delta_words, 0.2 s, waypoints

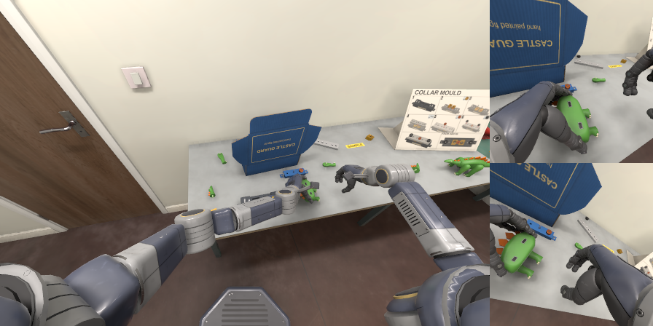R 399 606 408, -2 100 -2, 0 2 100, 36, tips 15 21 124, 23 72 125, 6 72 125, -10 40 66, -22 39 59. L 275 662 427, 69 72 11, 11 5 -99, 95, tips 11 12 123, 21 -99 126, 4 -97 127, -12 -100 123, -28 -97 106. Base. Head 0 49. Camera 1528, 0 75 66, 100 0 0

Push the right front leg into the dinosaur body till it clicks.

R right 0 cw 1 tipright 1 open 1t500500500i500500500m500500500r500501500l500500500 L up 35 tipnear 1 close 16t500470504i498513503m501512500r499503501l500500500 B500500500 E501500
